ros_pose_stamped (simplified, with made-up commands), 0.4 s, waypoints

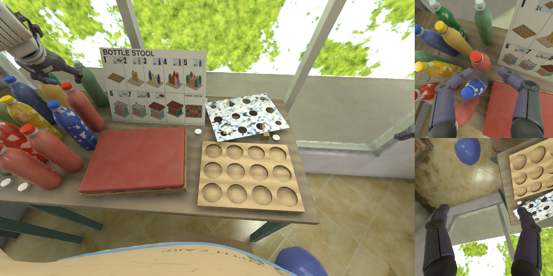R 332 -402 1125, 15 -4 -99, 29 96 1, 126, tips 0 -74 146, 0 74 147. L 484 526 1065, 44 35 -83, 46 -88 -14, 45, tips 0 34 146, 0 -28 146. Base. Head 9 53. Camera 92 11 1388, 59 10 -80, 16 -99 0
right_pose: {position: {x: 0.3321, y: -0.4017, z: 1.1253}, orientation: {x: 0.148, y: 0.986, z: -0.008, w: 0.075}}
right_gripper: {position: 0.1261}
right_thumb: {thumb_x: 0.0000, thumb_y: -0.0744, thumb_z: 0.1461}
right_index: {index_x: 0.0000, index_y: 0.0737, index_z: 0.1467}
left_pose: {position: {x: 0.4840, y: 0.5262, z: 1.0652}, orientation: {x: -0.933, y: -0.207, z: -0.262, w: 0.131}}
left_gripper: {position: 0.0451}
left_thumb: {thumb_x: 0.0000, thumb_y: 0.0341, thumb_z: 0.1457}
left_index: {index_x: 0.0000, index_y: -0.0276, index_z: 0.1460}
base: {forward: 0.0000, left: 0.0000, turn_left: 0.000}
head: {pan: 0.158, tilt: 0.921}

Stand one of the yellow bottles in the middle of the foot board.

right_pose: {position: {x: 0.3316, y: -0.4010, z: 1.1259}, orientation: {x: 0.148, y: 0.986, z: -0.012, w: 0.075}}
right_index: {index_x: 0.0000, index_y: 0.0736, index_z: 0.1468}
left_pose: {position: {x: 0.5342, y: 0.6784, z: 1.0623}, orientation: {x: -0.853, y: -0.288, z: -0.408, w: 0.152}}
left_gripper: {position: 0.0467}
left_thumb: {thumb_x: 0.0000, thumb_y: 0.0318, thumb_z: 0.1457}
left_index: {index_x: 0.0000, index_y: -0.0311, index_z: 0.1468}
base: {forward: 0.0002, left: 0.0000, turn_left: 0.000}
